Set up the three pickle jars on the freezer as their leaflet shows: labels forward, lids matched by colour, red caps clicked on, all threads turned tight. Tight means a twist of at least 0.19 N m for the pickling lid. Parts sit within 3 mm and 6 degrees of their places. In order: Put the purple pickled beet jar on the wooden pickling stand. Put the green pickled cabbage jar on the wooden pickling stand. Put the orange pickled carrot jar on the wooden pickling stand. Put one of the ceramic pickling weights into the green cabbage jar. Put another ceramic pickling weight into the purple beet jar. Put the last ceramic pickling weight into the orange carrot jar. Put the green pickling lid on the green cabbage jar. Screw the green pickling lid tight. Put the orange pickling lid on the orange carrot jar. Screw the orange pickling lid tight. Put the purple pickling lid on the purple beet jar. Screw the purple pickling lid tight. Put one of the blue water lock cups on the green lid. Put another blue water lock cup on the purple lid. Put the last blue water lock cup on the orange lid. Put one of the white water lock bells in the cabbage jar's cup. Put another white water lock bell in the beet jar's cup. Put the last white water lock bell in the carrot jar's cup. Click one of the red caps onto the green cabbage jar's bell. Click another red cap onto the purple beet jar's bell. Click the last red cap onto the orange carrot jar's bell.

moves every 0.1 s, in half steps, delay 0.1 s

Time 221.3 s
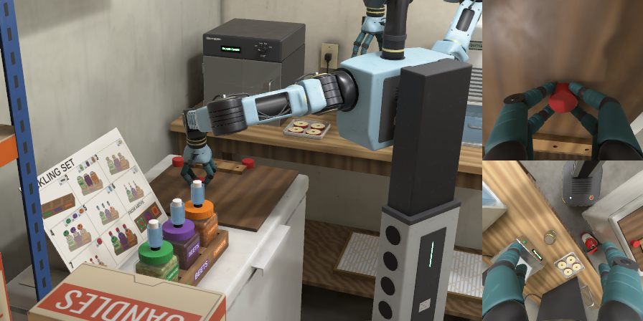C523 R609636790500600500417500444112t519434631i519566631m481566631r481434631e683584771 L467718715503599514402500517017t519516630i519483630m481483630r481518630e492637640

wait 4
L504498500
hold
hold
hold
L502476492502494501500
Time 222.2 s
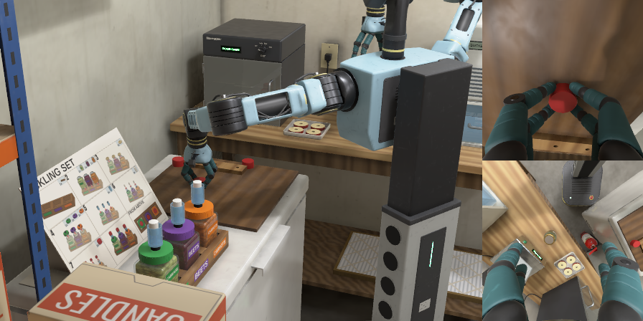C523 R609636790500600500417500444112t519434631i519566631m481566631r481434631e683584771 L467718715503599514402500517018t519517630i519483630m481482630r481518630e492637640

L498452479502484501500
L495426449500466500500
L494414418500450500500i500515494m500514494r500484493
L492410388498438499500t499490496i500517493m500517493r500482492e562450408
L491410371498432499500t499489496i500520492m500519492r500479491e577454405
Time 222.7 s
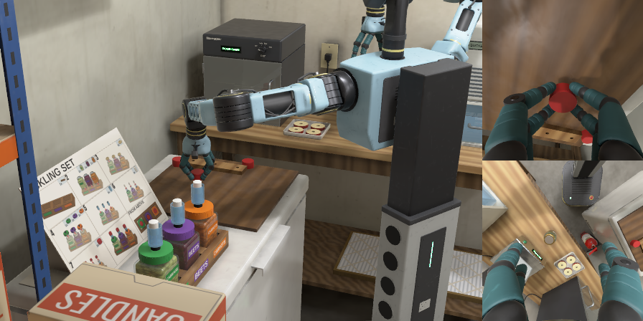C523 R609636790500600500417500444112t519434631i519566631m481566631r481434631e683584771 L466704703498599514400499491018t519517630i519483630m481483630r481518630e498629628

L490414359498430499500t499488495i500521490m500520491r500479490
L490420354499430497500i500521491
L489426352501430498500r500479491
L487428351498428499500
L488430349498428499500e595476451
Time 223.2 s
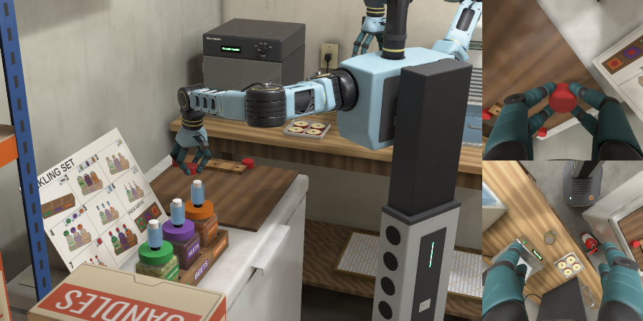C523 R609636790500600500417500444112t519434631i519566631m481566631r481434631e683583772 L462685669491599511421500439017t519516629i519483630m481483630r481518630e519621610

L487434346498428499500e588480461
L488436345498428499500e580484471
L488440345498428499500
L487444342498428499500
L487448342498428499500
